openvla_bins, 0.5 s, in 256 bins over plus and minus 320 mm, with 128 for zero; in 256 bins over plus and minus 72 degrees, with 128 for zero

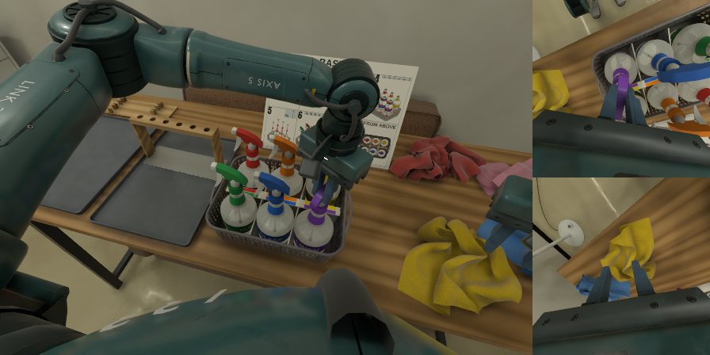R 363 109 371, 17 67 72, -77 -37 52, 34. L 107 28 476, -1 67 74, -65 -56 51, 14. Base. Head 15 48. Camera 1377, 0 -67 -74

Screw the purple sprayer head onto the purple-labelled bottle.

116 125 143 110 181 184 80 129 128 128 128 56 49 1 128 128 128 128 128
